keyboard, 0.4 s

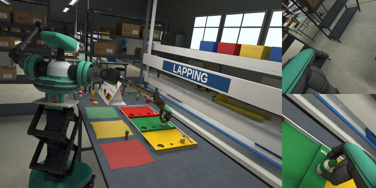R 236 567 1342, -1 100 1, 91 0 42, 23, tips 14 27 124, 23 66 125, 6 65 125, -10 43 56, -22 42 51. L -878 180 1921, 0 100 0, -9 0 -100, 96, tips 15 12 123, 21 -106 124, 4 -106 125, -13 -107 122, -28 -104 102. Base. Camera 1491, 3 27 96, 99 -11 0

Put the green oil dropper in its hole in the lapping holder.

R> f5 x15 index 0 -1 -1
